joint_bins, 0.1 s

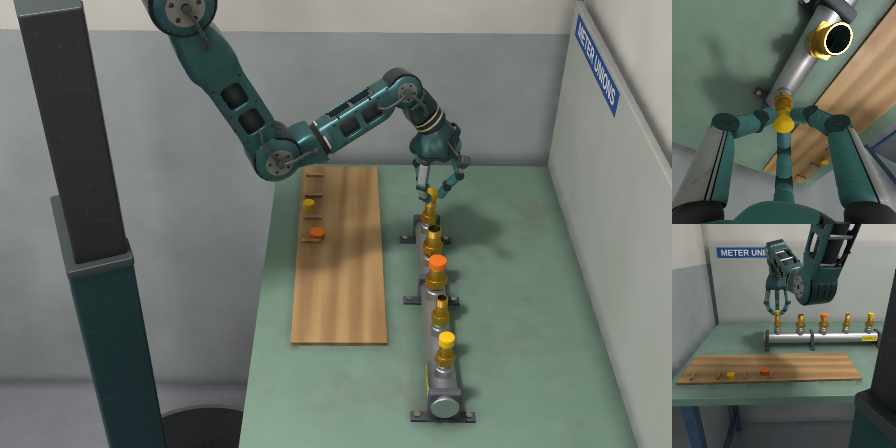R joints 1 18 97 -14 -78 -161, 536 -31 981, 0 0 -100, -93 37 0, 18, tips 0 -18 151, 15 8 152, -15 9 151. Torso joints 811. Base. Camera -158 -1288 1960, 29 75 -60, 93 -36 0

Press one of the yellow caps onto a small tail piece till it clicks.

128 128 127 128 129 128 6 128 128 128 128 128 128 128 128 128 128 128 128 128
